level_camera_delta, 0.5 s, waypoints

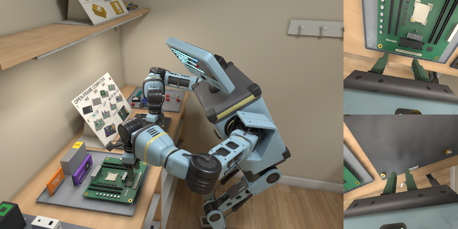R -76 706 1049, -1 100 0, 35 1 94, 24. L -140 686 725, 1 100 0, 17 0 98, 64. Base. Camera 786, 1 50 87, 100 -2 0

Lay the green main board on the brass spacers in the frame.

R516485647500500499500 L446536539500499501500 B500500500
